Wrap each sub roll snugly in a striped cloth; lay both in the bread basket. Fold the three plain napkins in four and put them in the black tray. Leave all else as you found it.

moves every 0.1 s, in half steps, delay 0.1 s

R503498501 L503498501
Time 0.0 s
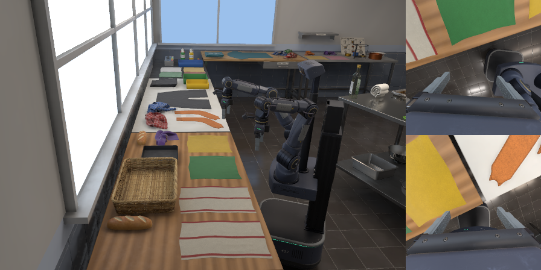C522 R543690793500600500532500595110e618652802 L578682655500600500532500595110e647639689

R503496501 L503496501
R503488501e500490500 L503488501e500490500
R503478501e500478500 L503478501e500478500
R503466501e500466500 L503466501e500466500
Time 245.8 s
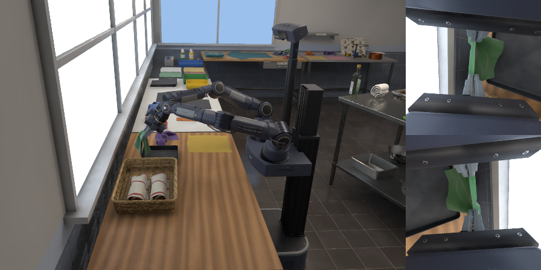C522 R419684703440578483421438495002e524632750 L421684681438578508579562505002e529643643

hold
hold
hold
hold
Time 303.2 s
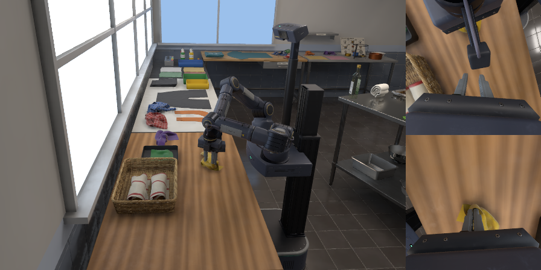C522 R518713658500600500400500498002e541620725 L512691625499599514592506461026e583643585

R482512490 L507498488499484498500
R482516490 L509498485498478497500
R482518490 L511498484498472497500
R484520494500500500516 L512500485498470497500e515492498
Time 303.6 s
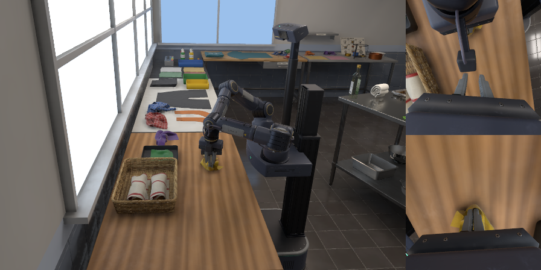C522 R514717656500600500400500498002e539625722 L513691622499599513597504476026e586641585

R491512496 L514500489498470497500e515494498
R497502499498500501517 L515500493496468498500e514490500
R501486502 L517500496496468498500e513488501
R502472503500500500515 L518500498497470495500
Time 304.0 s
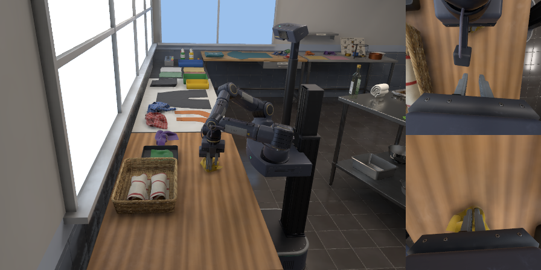C522 R512718655500600500400500498019e539626721 L516692620498599510600502499026e589639585

R503458505 L517500501498470497500
R503450508 L515502502498468497500
R503448512498504501500 L519502507496468498500
R502454518500510500503 L519502514496470498500
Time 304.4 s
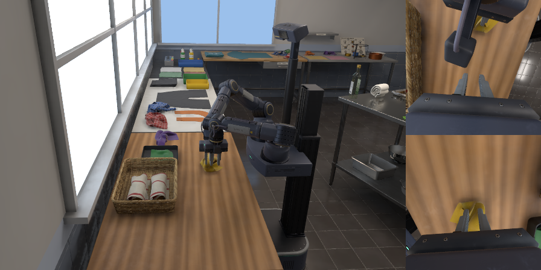C522 R512708656499600500400499499021e540621724 L519693620499600508598499522026e592635586

R504462533500518500500 L520504520498470497500e508488505
R508470547500524500500 L522506527499468498500e507492503
R513476561499526498500 L521506534497468499500
R517478567499528498500 L522508538496468498500
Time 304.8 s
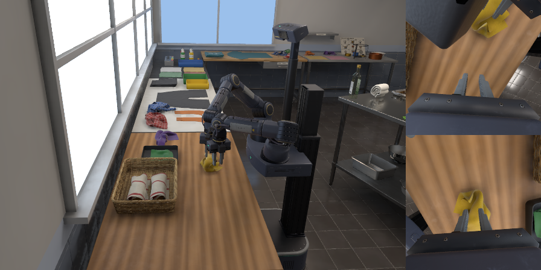C522 R514701665500600500401500514024e542613732 L523694625499600506590499544026e594631587

R518484574500528500500 L521510541498470497500
R518486576500526500503 L521510544499470498500
R517492572500526500500 L517510546497470499500
R517496567502528499500 L515512550497468499500
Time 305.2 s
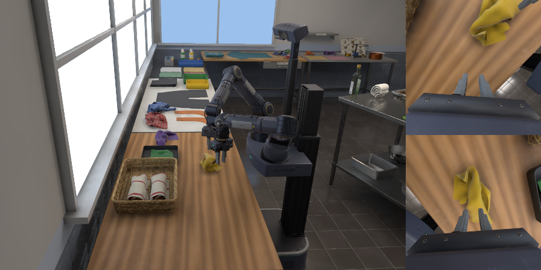C522 R517699680500600499406500534024e547604744 L527697634499600504577498563026e592626590

R517502565502528499500 L514514555497468499500e471488514
R519504564500526500500e513480544 L514518562497468499500
R519508564500526500500e515482542 L512520571499470498500
R519512564500526500500 L509522577499470498500
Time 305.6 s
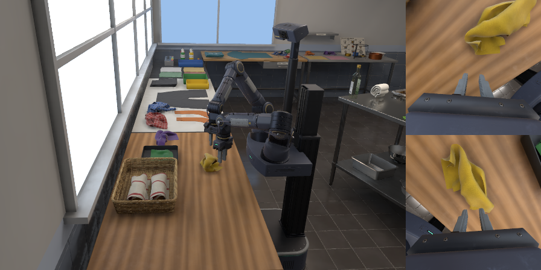C522 R521700694500600500415500552027e550599753 L529701647499600502561499579026e585624594

R518512558500524500500 L507522574497472499500
R517512549500520500500 L505520568497476499500
R512512537500516500500 L506516553500482500500
R510510527500510500500 L505510537500488500500e466508514
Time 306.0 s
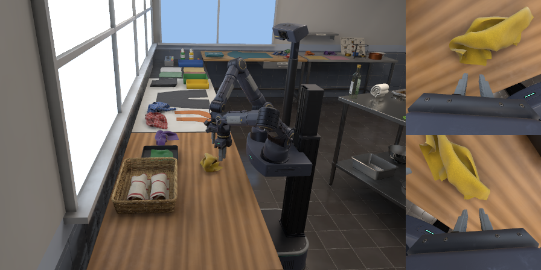C522 R523703704500600499424500565027e554596758 L530705661500600500546500589026e573622600

R507504515502506499500 L503504519
R503500505 L501500509500498500500
R500498500500500500500
hold
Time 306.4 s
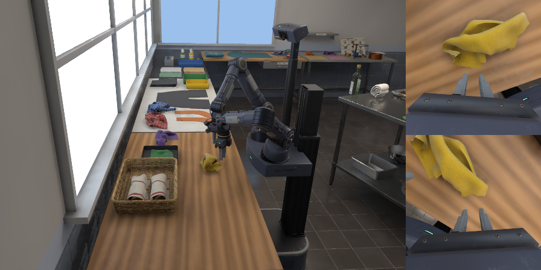C522 R524704706500600500425500567027e554596759 L530706663500600500543500590026e570623601

L503500501
L501506502
L501512502500502500500
L500522504500504500500
L500530507500506500500
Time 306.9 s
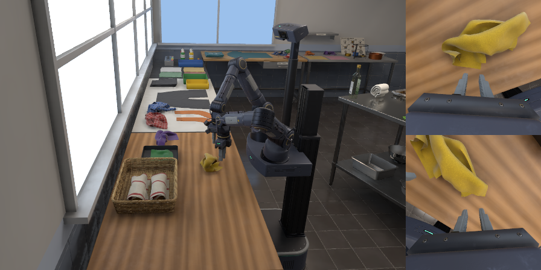C522 R524704706500600500425500567027e554596759 L530708663500600500544500590026e568625601

L499538510500506500500
L501542509500506500500
L500540507500506500500e475532497
L500534507500506500500
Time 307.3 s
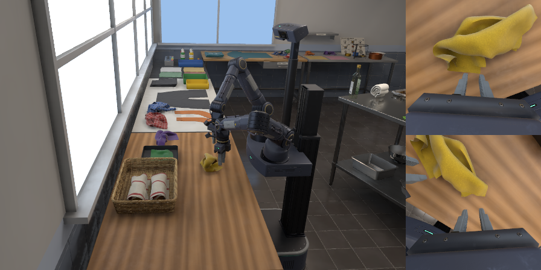C522 R524704706500600500425500567027e554596759 L530717665500600500548500588026e563630601

L500526504
L502516503499504503500
L502506503
L502500503500500500500
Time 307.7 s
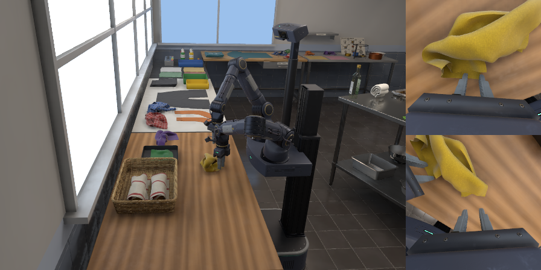C522 R524704706500600500425500567027e554596759 L530722666499600500551500586026e561633601

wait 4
L501500502
L501502502
L501504502
hold
hold
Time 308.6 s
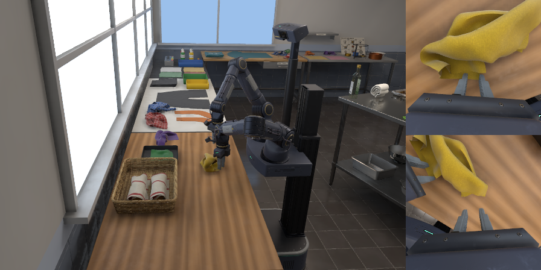C522 R524704706500600500425500567027e554596759 L530722666500600500551500586026e560633601

hold
L502502499500500500490
hold
hold
L501504502
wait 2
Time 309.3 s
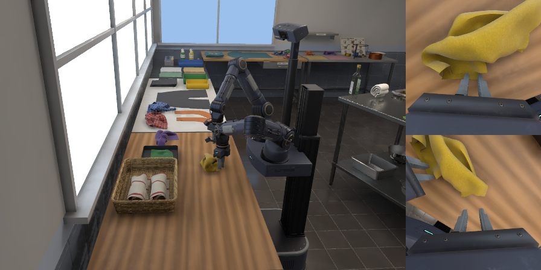C522 R524704706500600500425500567027e554596759 L529722666500600500551500586017e560633601

L503502501500500500491
hold
hold
hold
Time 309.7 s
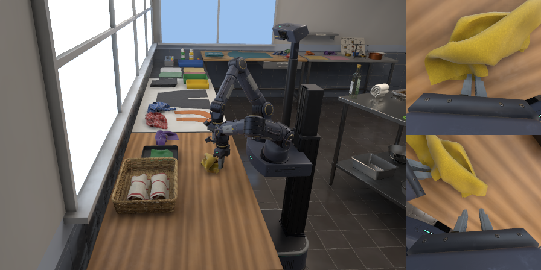C522 R524704706500600500425500567027e554596759 L529722666500600500551500586007e561633601

L503504501
hold
hold
L503502501
hold
hold
L503504501
hold
hold
hold
L503502501
hold
hold
L503504501
hold
hold
hold
L503502501
hold
hold
L503504501
hold
hold
hold
L503502501
hold
hold
L503504501
hold
hold
hold
L503502501
hold
hold
L503504501
hold
hold
hold
hold
L503502501
hold
hold
L503504501
hold
hold
hold
L503502501
hold
hold
L503504501
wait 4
L503500501
L503502501
L503502501500500500495
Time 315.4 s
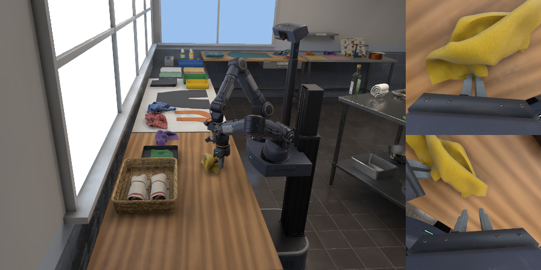C522 R524704706500600500425500567027e554596759 L529722666499600500551500586007e561632601

L503502501
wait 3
L503500501
L503498501
L503494501
L506488501
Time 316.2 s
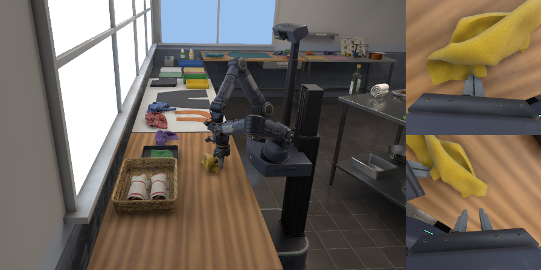C522 R524704706500600500425500567027e554596759 L529722666500600500551500586002e561632601

L508484502
L510480501
L511480498
L509488499
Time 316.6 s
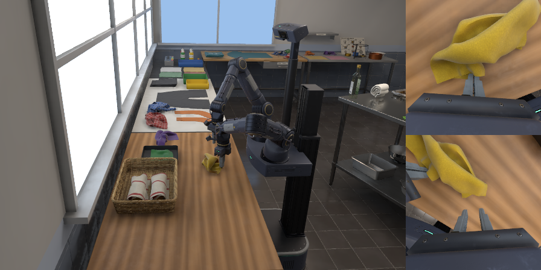C522 R524704706500600500425500567027e554596759 L531719666500600500551500586002e564629601

hold
hold
hold
R502498503497498499500 L503488501500502500500
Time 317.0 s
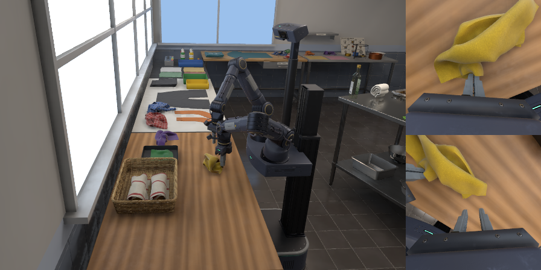C522 R524704706500600500425500567027e554596759 L532718665500600500551500586002e564629601

R502496503494494502503 L503476501500506500500
R502496506491490501500 L503462498500508500500
R502496506489486502505 L503452498500510500500e522482498
R502494506485484502500 L503442498500512500500e527480497
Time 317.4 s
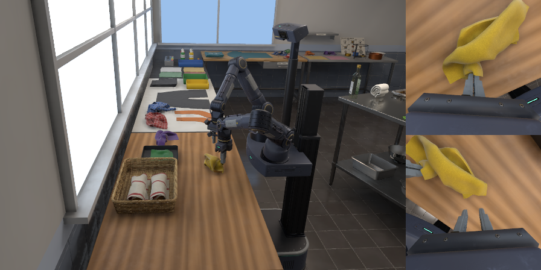C522 R524703706500600494421503561032e555596763 L532711665500600500555500583002e568625601

R502492506482482502503 L502436496500514500500e529476501
R502492506482480502500 L502434496499514498500e529476501
R500492504483480504503 L503436498499516498500e524480501
R502494503485482502500 L502438499500520500500
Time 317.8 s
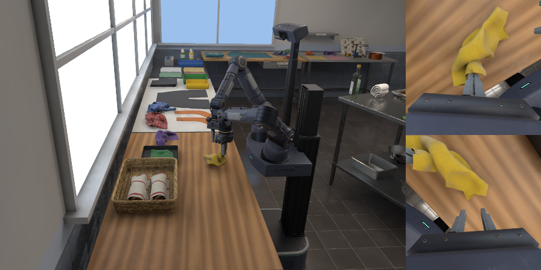C522 R524702707500598482413509549038e556596771 L532697664500600500564500577002e574620601

R501494502484482501500 L501440497500522500500
R502496499482480502500 L501442497500524500500
R503498498483480504504 L499444498500526500500
R503498498482484505500 L499446498500526500500e504498500
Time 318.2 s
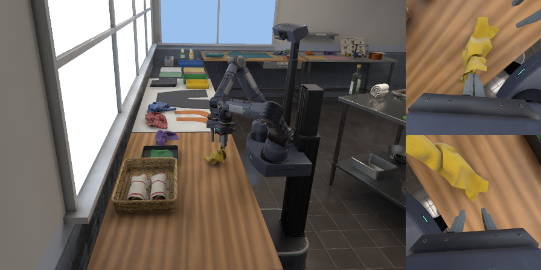C522 R524701707502595470407513534042e555597778 L532685663500600500577500564002e579617601

R502496496480486506500 L496446498500526500500e501502497
R501496494479486508500 L496446498500526500500e498500501
R502496492479486508503 L497446499500526500500e498498504
R502496492481486507500 L497444499500526500500e496496505
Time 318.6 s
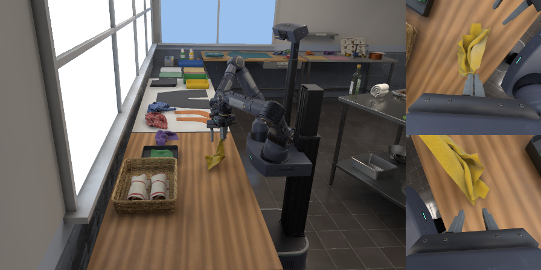C522 R524700706501590456403512522045e554599785 L531673663500600501588499548002e579616601

R504498491481486507500 L496442500498526501500e494496506
R502498489479486508500 L496442500498524501500
R503496486478486507500 L496440500500522500500e504482517
R503494486479486508500 L496438500500522500500e519462526
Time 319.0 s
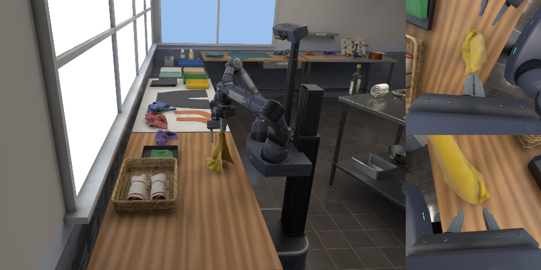C522 R524700703502583444401509511045e551604792 L530661662500600500595500532002e579614603

R504496483479486508504 L496436500500520500500e527452535
R504496483479486508500 L496436500500520500500e526452538
R505496482480486506505 L496434500500520500500e525456539
R504496483483488506500 L496438500500518500500e517464534
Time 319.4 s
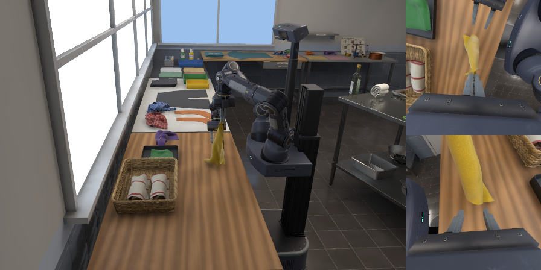C522 R525699699504574432400504499050e547613800 L528647662500600500599500517002e585604611

R504496483484490505500 L497446499500514500500e511474529
R504496488487492506500 L499460498500510500500e504484521
R504496491490494504500 L500472500498508501500e502490515
R502498496 L501486502e500494507
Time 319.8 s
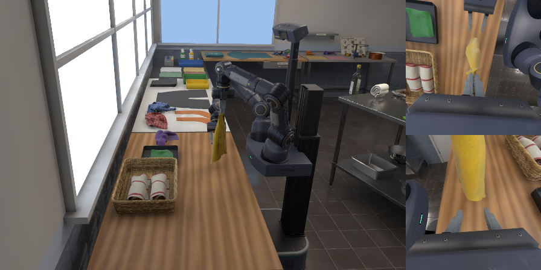C522 R525699697506567426400500493050e543619804 L527638662500600500600500508002e587600616

L503494501500502500500
L502498499
hold
hold
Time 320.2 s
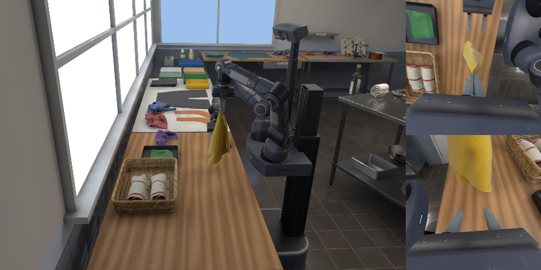C522 R525699697506567426400500492050e543620804 L527637662500600500600499507002e586600616

hold
R503500501
hold
hold
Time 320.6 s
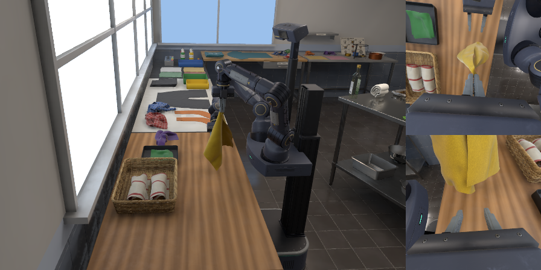C522 R525699697506567426400500492050e543620804 L527637662500600500600500507002e586600616

hold
hold
hold
hold
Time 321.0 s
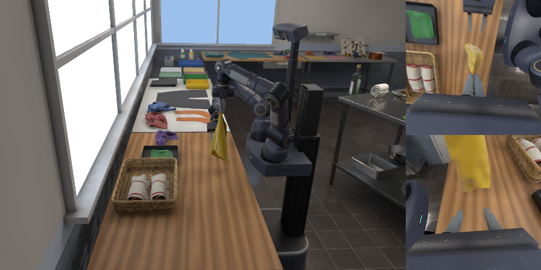C522 R525699697506567426400500492050e543620804 L527637662500600500600500507002e586600616

R502500499
hold
hold
R503498501
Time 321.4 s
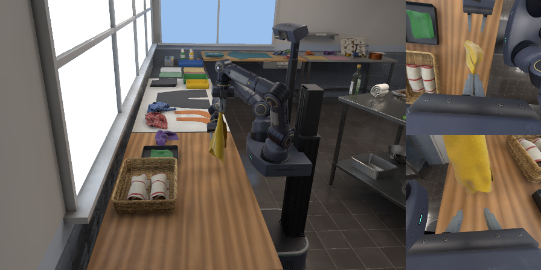C522 R525699696506567426400500492050e543620804 L527637662500600500600500507002e586600616

hold
hold
hold
hold
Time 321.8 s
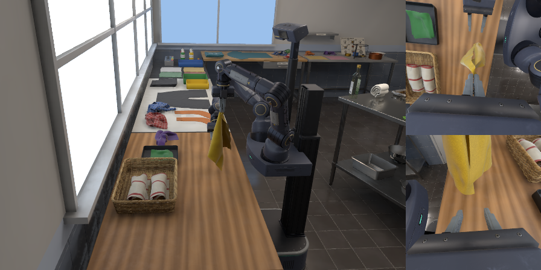C522 R525699696506567426400500492050e543620804 L527637662500600500600500507002e586600616

hold
hold
hold
hold
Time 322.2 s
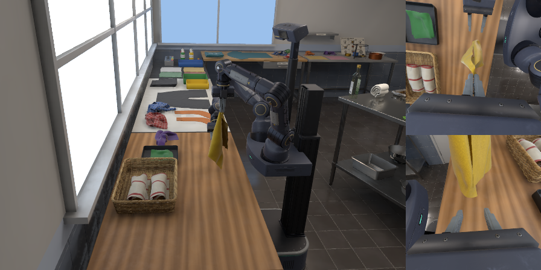C522 R525699696506567426400500492050e543620804 L527637662500600500600500507002e586600616

hold
hold
hold
hold
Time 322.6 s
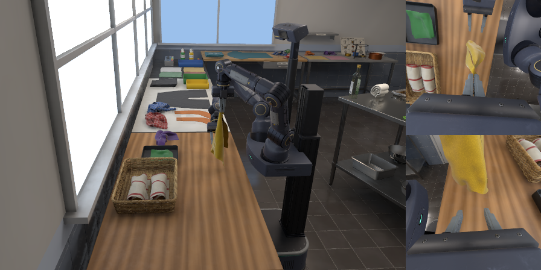C522 R525699696506567426400500492050e543620804 L527637662500600500600500507002e586600616

hold
hold
hold
hold
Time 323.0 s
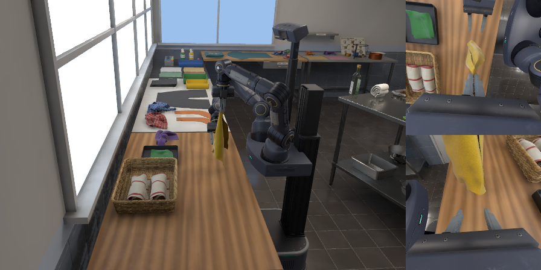C522 R525699696506567426400500492050e543620804 L527637662500600500600500507002e586600616

hold
hold
hold
hold
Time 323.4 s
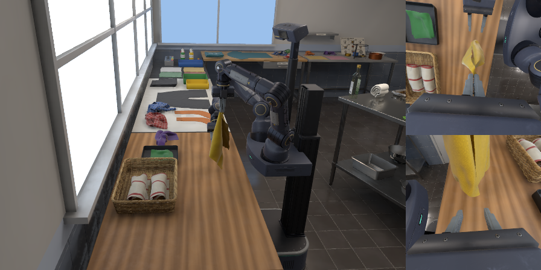C522 R525699696506567426400500492050e543620804 L527637662500600500600500507002e586600616

hold
hold
hold
hold
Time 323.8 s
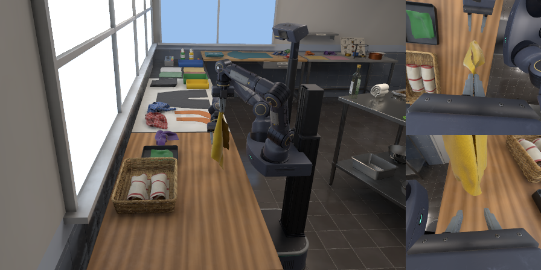C522 R525699696506567426400500492050e543620804 L527637662500600500600500507002e586600616

hold
hold
hold
hold
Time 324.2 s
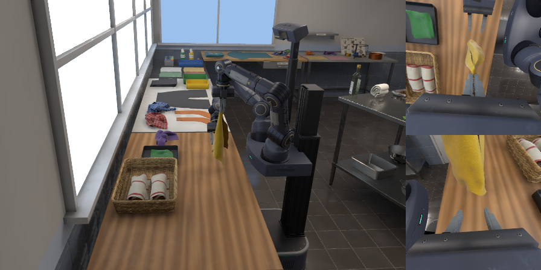C522 R525699696506567426400500492050e543620804 L527637662500600500600500507002e586600616

hold
hold
hold
hold
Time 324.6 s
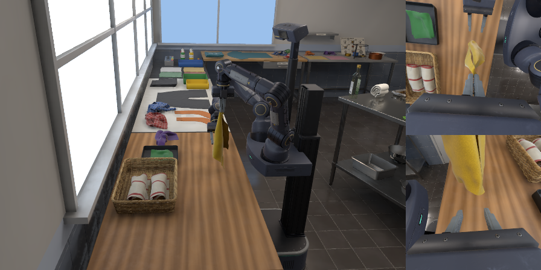C522 R525699696506567426400500492050e543620804 L527637662500600500600500507002e586600616

hold
hold
hold
hold
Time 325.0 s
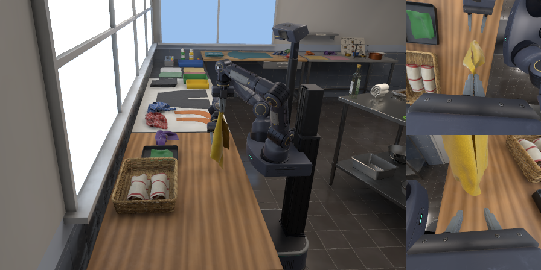C522 R525699696506567426400500492050e543620804 L527637662500600500600500507002e586600616

hold
hold
hold
hold
